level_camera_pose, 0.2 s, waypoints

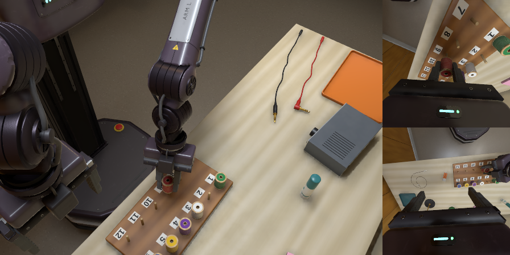R -181 491 195, 0 100 0, 62 0 79, 110. L -40 746 374, -6 95 -30, 98 0 -20, 29. Camera 814, 2 81 59, 100 -2 0
R455623299500600500562500579110 L490686344494595470598500480029

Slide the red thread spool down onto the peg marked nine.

L490688343494595469598500480000
